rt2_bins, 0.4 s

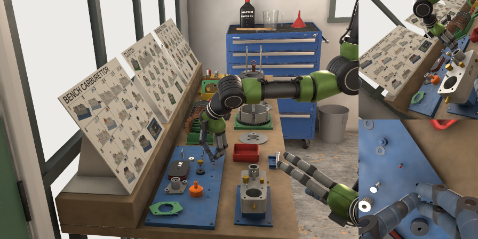R 538 -240 36, 0 0 -100, -76 65 0, 0, tips 0 -6 145, 12 7 147, -12 5 146. L 380 136 163, 56 -83 6, -51 -40 -76, 126, tips 0 75 145, 12 -74 147, -12 -74 147. Base. Camera 622 869 608, 1 -93 -37, -100 1 -6

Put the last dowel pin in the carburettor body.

0 125 139 138 128 128 130 255 128 128 128 128 128 128 128 128 128 128 128 128 128 128 128 0 128 128 128 128 128 128 128 128 128 128 128 128
